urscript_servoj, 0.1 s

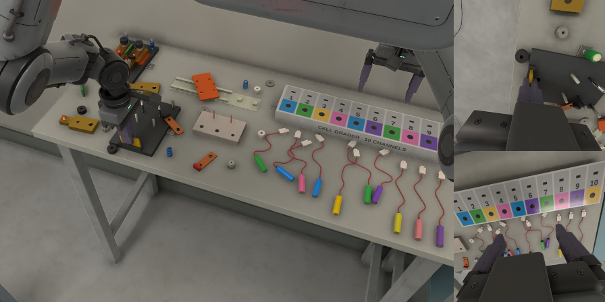R joints -9 2 -14 103 -4 -93 19, 367 -154 185, 0 0 -100, 0 -100 0, 94. L joints -37 18 16 91 -43 -48 122, 135 397 45, 0 -5 -100, 100 -1 0, 2. Torso joints 750. Base. Camera -435 -39 819, 61 20 -77, 33 -94 2
servoj([-0.1551, 0.0361, -0.2528, 1.7895, -0.0699, -1.6304, 0.3250]) # right
rq_move(0) # right
servoj([-0.6491, 0.3192, 0.2731, 1.5831, -0.7457, -0.8441, 2.1304]) # left
rq_move(249) # left
set_torso([0.750])
set_base([0.000, 0.000, 0.0000])

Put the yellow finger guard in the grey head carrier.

servoj([-0.6465, 0.3232, 0.2795, 1.5764, -0.7629, -0.8343, 2.1291]) # left
rq_move(255) # left
